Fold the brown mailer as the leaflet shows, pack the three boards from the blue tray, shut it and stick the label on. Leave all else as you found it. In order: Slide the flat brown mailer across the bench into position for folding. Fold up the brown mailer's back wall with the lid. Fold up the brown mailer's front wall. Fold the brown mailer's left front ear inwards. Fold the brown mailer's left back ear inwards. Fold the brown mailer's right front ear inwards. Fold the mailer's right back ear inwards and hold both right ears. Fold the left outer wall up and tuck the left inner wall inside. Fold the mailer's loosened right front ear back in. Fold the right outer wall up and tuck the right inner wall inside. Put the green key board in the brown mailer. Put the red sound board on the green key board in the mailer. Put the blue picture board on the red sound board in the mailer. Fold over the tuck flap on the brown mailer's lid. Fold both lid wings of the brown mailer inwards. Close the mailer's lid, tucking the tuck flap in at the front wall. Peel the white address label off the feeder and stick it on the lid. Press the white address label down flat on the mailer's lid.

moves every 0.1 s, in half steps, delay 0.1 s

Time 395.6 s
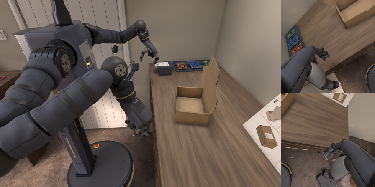C534 R490601343472595513586531460036t515521625i524572625m506573625r490540566l479539560e422566296 L504601493469595500405469500074t515498624i524409626m506409625r490459566l479461560e457575558

R500534500e500534500 L500536500e500536500
R500532500e500532500 L500532500e502534499
R500524500e502526499 L500524500e504530500
Re502512499 Le506520501
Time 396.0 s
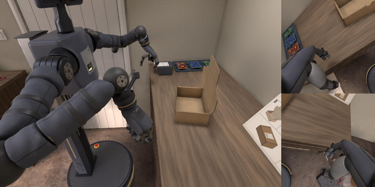C534 R490609344472595513586531460036t515521625i524572625m506573625r490540566l479539560e422575296 L504609493469595500405469500074t515498624i524409626m506409625r490459566l479461560e457584558

hold
hold
R498502501
hold
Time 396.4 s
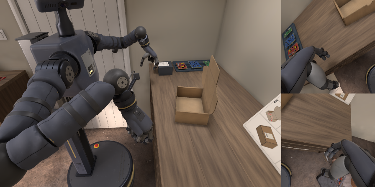C534 R489609343472595513586531460036t515521625i524572625m506573625r490540566l479539560e422575295 L504609493469595500405469500074t515498624i524409626m506409625r490459566l479461560e457585558

L500502493500498500500
R500500500 L508500457501492490500e533492481
L517498418504486481500e568478462
L521496402504482476500e584470445
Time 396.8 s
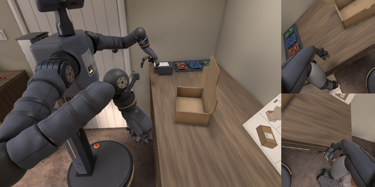C534 R489609344472595513586531460036t515521625i524572625m506573625r490540566l479539560e422575295 L506609485476597500403476494074t515498624i524409626m506409625r490459566l479461560e465583553

L520496397504482476500e588464433
L519498398504482476500e589456420
L518498401504482476500e585446411
L520498400504482476500e579442396
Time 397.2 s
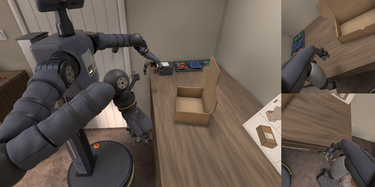C534 R489609344472595513586531460036t515521625i524572625m506573625r490540566l479539560e422575295 L511609465491600501402492481074t515498624i524409626m506409625r490459566l479461560e480577541

L520498400504482476500e569436388
L519498398504482476500e559432380
L517498407503484479500e541432382
L511498443500490486500e520460423
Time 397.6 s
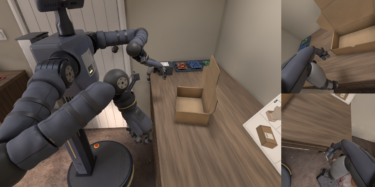C534 R490609343472595513586531460036t515521625i524572625m506573625r490540566l479539560e422575295 L516608441511599505406512467074t515498624i524409626m506409625r490459566l479461560e497559510

L504500483e505488473
hold
hold
hold
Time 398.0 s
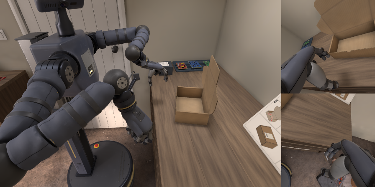C534 R489609344472595513586531460036t515521625i524572625m506573625r490540566l479539560e422575295 L517608439513599505407514465074t515498624i524409626m506409625r490459566l479461560e497557507

hold
L499498498
hold
hold
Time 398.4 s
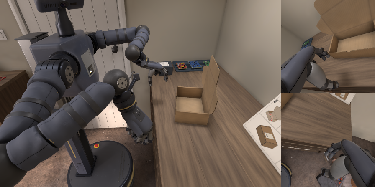C534 R489609343472595513586531460036t515521625i524572625m506573625r490540566l479539560e422575295 L517608438513599505407514466074t515498624i524409626m506409625r490459566l479461560e497557507

L500500500
hold
hold
B500500502
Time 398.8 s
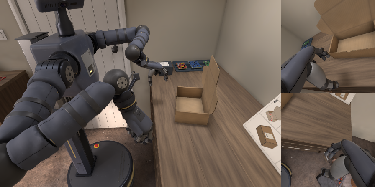C534 R490609343472595513586531460036t515521625i524572625m506573625r490540566l479539560e422575295 L517608438513599505407514466074t515498624i524409626m506409625r490459566l479461560e497557507

B500500509
B500500519
B500500528
R502500503 B500500537
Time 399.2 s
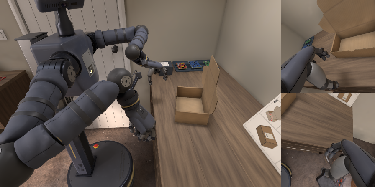C534 R493609347471595512588531463036t515521625i524572625m506573625r490540566l479539560e426575296 L517608442513599505408514462074t515498624i524409626m506409625r490459566l479461560e495557510

L499500503 B500500546
B500500554
L499500503 B500500560
L499500503 B500500566
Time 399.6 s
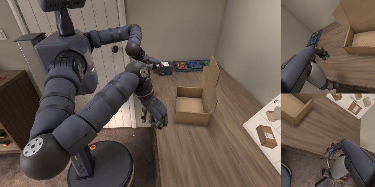C534 R506609364470595507593531479036t515521625i524572625m506573625r490540566l479539560e451575303 L513608463512599507416514447074t515498624i524409626m506409625r490459566l479461560e480557526

B500500571
R499498503 B500500575
B500500578
B500500580
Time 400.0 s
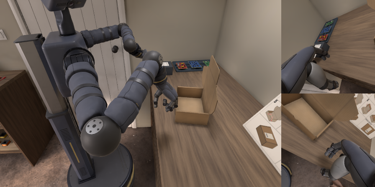C534 R519609390469595500595531500036t515521625i524572625m506573625r490540566l479539560e479574318 L504608488510599510430514430074t515498624i524409626m506409625r490459566l479461560e457557542

B500500581
B500500580
R500500500 B500500578
B500500576
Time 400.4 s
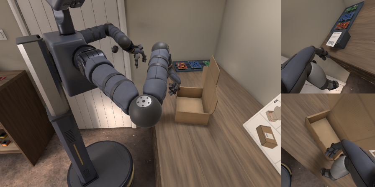C534 R526609420470595492592531523036t515521625i524572625m506573625r490540566l479539560e504574340 L487608511507599512449514415074t515498624i524409626m506409625r490459566l479461560e429557552

B500500572
B500500567
B500500560
B500500553
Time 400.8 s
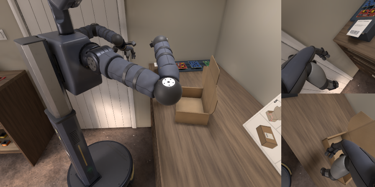C534 R526609444472595487586531540036t515521625i524572625m506573625r490540566l479539560e518574358 L471608526505599513466514407074t515498624i524409626m506409625r490459566l479461560e409557556

R499500498 B500500546
B500500538
B501500528
R501500497 L502500499 B501500519
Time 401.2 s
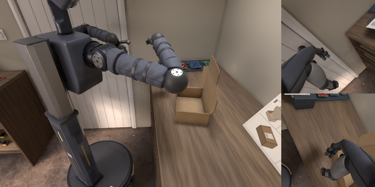C534 R523609461474595483580531551036t515521625i524572625m506573625r490540566l479539560e528574379 L458608535503599513479514403074t515498624i524409626m506409625r490459566l479461560e389557556

B500500510
L502500496 B502500499
L501498497 B508500484
B517499469
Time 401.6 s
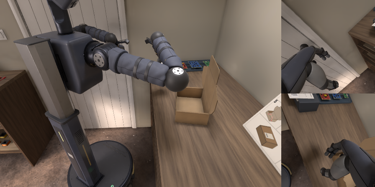C534 R524609462474595483580531552036t515521625i524572625m506573625r490540566l479539560e529575380 L458608536503599513479514403074t515498624i524409626m506409625r490459566l479461560e390557557

R506502501 L505502504 B525499456
R506504501 B532498447
L506502501 B537498438
R502500499 B541497432
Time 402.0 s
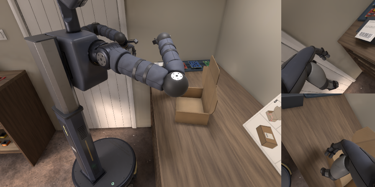C534 R533609454472595487586531540036t515521625i524572625m506573625r490540566l479539560e527576373 L479608536505599513466514407074t515498624i524409626m506409625r490459566l479461560e409557564

B542497429
R501500497 B542497430
B540497434
B536498440
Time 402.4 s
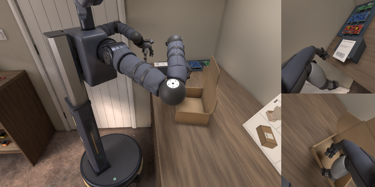C534 R546609439470595493593531521036t515521625i524572625m506573625r490540566l479539560e522577362 L510608531507599511447514416074t515498624i524409626m506409625r490459566l479461560e448557574

B530498450
R497498499 B522499461
R497498502 L494498499 B514499475
B507499489
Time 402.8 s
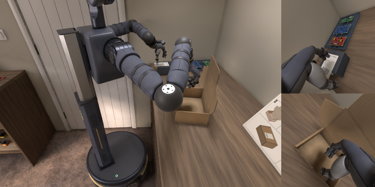C534 R553609428469595498595531507036t515521625i524572625m506573625r490540566l479539560e517576354 L531608524509599510435513425074t515498624i524409626m506409625r490459566l479461560e480557575

L494498502 B502499493
B499499488
B499499477
B500499466
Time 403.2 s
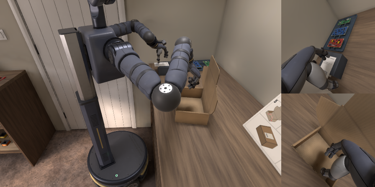C534 R551609424469595499595531504036t515521625i524572625m506573625r490540566l479539560e513576351 L533608521509599510433514427074t515498624i524409626m506409625r490459566l479461560e484557574

B500499458
R501500497 L502500499 B500499451
B500499445
L499498498 B500499438
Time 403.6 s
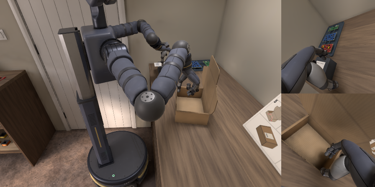C534 R545609407469595503594531490036t515521625i524572625m506573625r490540566l479539560e496576340 L540608506511599508423514438074t515498624i524409626m506409625r490459566l479461560e500557565

B499499432
B499499427
R499500498 L499500498 B500499424
B500499421
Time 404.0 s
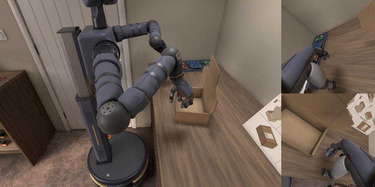C534 R530609383471595510590531470036t515521625i524572625m506573625r490540566l479539560e468577329 L547608480512599506411514456074t515498624i524409626m506409625r490459566l479461560e521557547

B499499420
B499499420
B499499420
B499499422
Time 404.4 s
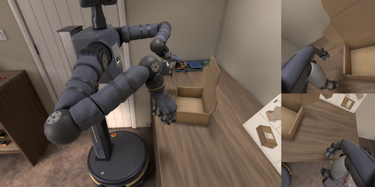C534 R510609364473595516582531451036t515521625i524572625m506573625r490540566l479539560e443577325 L548608455513599503404514476074t515498624i524409626m506409625r490459566l479461560e534557529

B499499425
B500499429
B499499434
L501500502 B499499441
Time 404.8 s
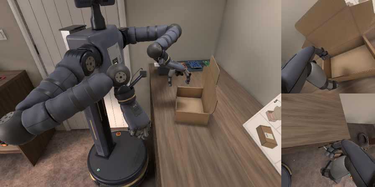C534 R486609349478595522568531434036t515521625i524572625m506573625r490540566l479539560e411577326 L543608429514599500401514498074t515498624i524409626m506409625r490459566l479461560e547557503

B499499447
B499499454
L501500502 B499499463
R501500502 B499499472
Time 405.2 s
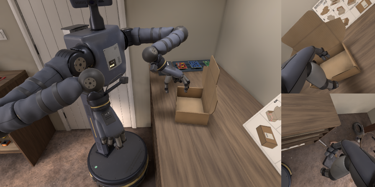C534 R468609342481595525558531424036t515521625i524572625m506573625r490540566l479539560e388577331 L537608412514599498402514513074t515498624i524409626m506409625r490459566l479461560e552557484

R504500502 B499499481
L502500503 B500499490
hold
hold
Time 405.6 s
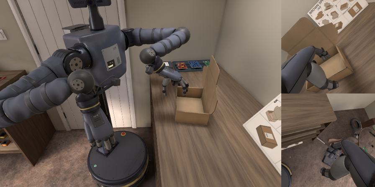C534 R462609340483595526554531422036t515521625i524572625m506573625r490540566l479539560e380576333 L534608407513599497403514518074t515498624i524409626m506409625r490459566l479461560e553557476

hold
hold
hold
hold
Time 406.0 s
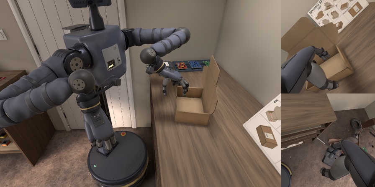C534 R462609340482595526554531422036t515521625i524572625m506573625r490540566l479539560e380576333 L534608408513599497403514518074t515498624i524409626m506409625r490459566l479461560e553557477

B500500500
hold
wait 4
L519504542e511486543
L536508584501498502500e522484590
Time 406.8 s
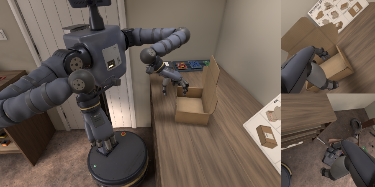C534 R462609340482595526554531422036t515521625i524572625m506573625r490540566l479539560e380576333 L536608411514599498403514518074t515498624i524409626m506409625r490459566l479461560e554556480

L542508601499496503500e521494612
L545508602501496502500
L545510597502498503500
L542510597504498502500
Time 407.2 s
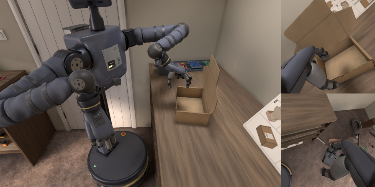C534 R463609340482595526554531422036t515521625i524572625m506573625r490540566l479539560e380576333 L546610433512599498402512516074t515498624i524409626m506409625r490459566l479461560e557556506

L542510597503496501500e485502626
L542510597501496502500e472500624
L543508598501496502500e460504627
L543508598501496502500e447508623
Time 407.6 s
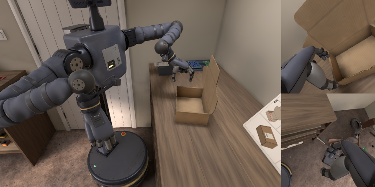C534 R462609340482595526554531422036t515521625i524572625m506573625r490540566l479539560e380576333 L554612451511599499402510514074t515498624i524409626m506409625r490459566l479461560e554557527

L542508597502498503500
L544508595502498503500
L547510598501496502500
L554506596503496501500
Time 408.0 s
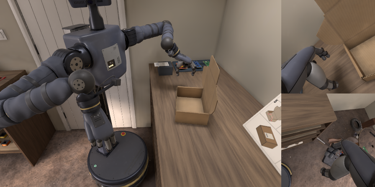C534 R462609340482595526554531422036t515521625i524572625m506573625r490540566l479539560e380576333 L563614473508600501401508512074t515498624i524409626m506409625r490459566l479461560e540559553

L560504595503496501500
L563504593501496502500
L566502593501496502500
L569500591501496502500
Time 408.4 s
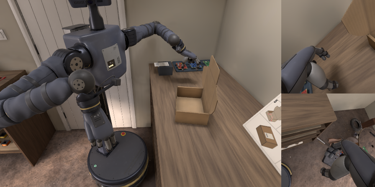C534 R462609340482595526554531422036t515521625i524572625m506573625r490540566l479539560e380576333 L577615493507600502401507509074t515498624i524409626m506409625r490459566l479461560e523562570

L571498590501496502500
L574498591501496502500e471506514
L574500591501496502500e481506507
L573500589503496501500e490504504
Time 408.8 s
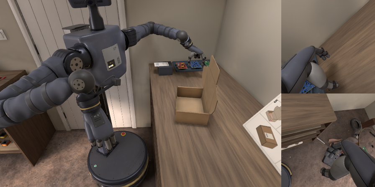C534 R462609340482595526554531422036t515521625i524572625m506573625r490540566l479539560e380576333 L594615516504600503400504506074t515498624i524409626m506409625r490459566l479461560e513563576

L571500590503496501500e500502500
L571500590501496502500
L571498590501496502500
L573498589503496501500
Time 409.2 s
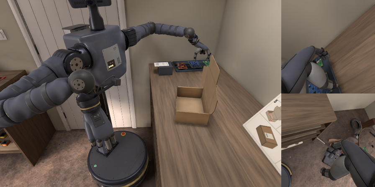C534 R462609340482595526554531422036t515521625i524572625m506573625r490540566l479539560e380576333 L608615533503600504400503504074t515498624i524409626m506409625r490459566l479461560e514564576

L573500589503496501500
L573500589503496501500
L570500588503496501500
L569502587
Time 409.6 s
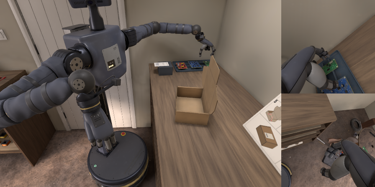C534 R462609340482595526554531422036t515521625i524572625m506573625r490540566l479539560e380576333 L626615556501600506400501501074t515498624i524409626m506409625r490459566l479461560e523562570

L561516575503498501500
L548536557503498501500e552500455
L526554531e536504468
L511560510502498499500
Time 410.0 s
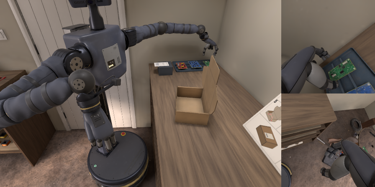C534 R463609340482595526554531422036t515521625i524572625m506573625r490540566l479539560e380576334 L636622568500600507400500500074t515498624i524409626m506409625r490459566l479461560e533562561

L501542502
hold
hold
hold
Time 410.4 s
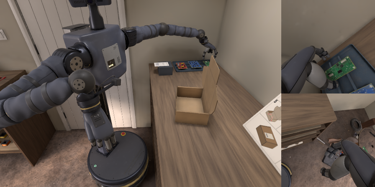C534 R462609340482595526554531422036t515521625i524572625m506573625r490540566l479539560e380576334 L636627569500600507400500499074t515498624i524409626m506409625r490459566l479461560e534564560

hold
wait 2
Re500500500 Le504490495
Re502500499 L501500497e506484494
Le504482495
